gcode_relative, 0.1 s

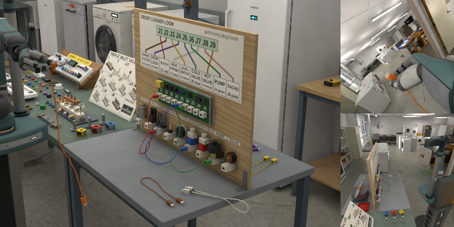R 699 -134 610, 91 38 -18, 38 -93 -5, 5, tips 16 32 125, 16 59 125, 7 45 63. Base. Camera 2029 -994 995, -65 68 -33, 72 69 -1

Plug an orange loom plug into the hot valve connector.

G91 G1 X0.0 Y0.0 Z0.0 A0.0 B0.0 C0.0 S0.0
